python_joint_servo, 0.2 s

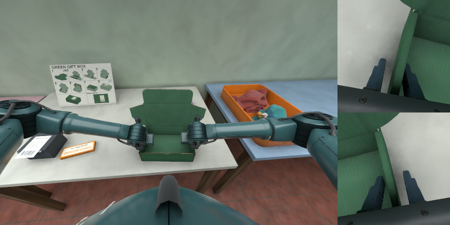R joints 75 34 -102 113 -137 81 -89, 452 -117 44, 43 -9 -90, -6 -100 7, 34. L joints 83 34 -114 112 -135 70 -86, 457 131 28, 43 7 -90, 2 -100 -7, 29. Torso joints 385. Base. Head 0 41. Camera 115 0 540, 75 0 -66, 0 -100 0
right.servo_j([1.305, 0.588, -1.776, 1.979, -2.386, 1.406, -1.554])
right.gripper.move(0.034)
left.servo_j([1.449, 0.585, -1.993, 1.957, -2.355, 1.230, -1.497])
left.gripper.move(0.029)
torso.move(0.385)
base.move(0.000, 0.000, 0.000)
head.move(0.001, 0.720)

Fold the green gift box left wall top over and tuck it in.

right.servo_j([1.393, 0.650, -1.683, 2.045, -2.185, 1.421, -1.634])
left.servo_j([1.520, 0.631, -1.946, 2.019, -2.255, 1.242, -1.550])
left.gripper.move(0.035)
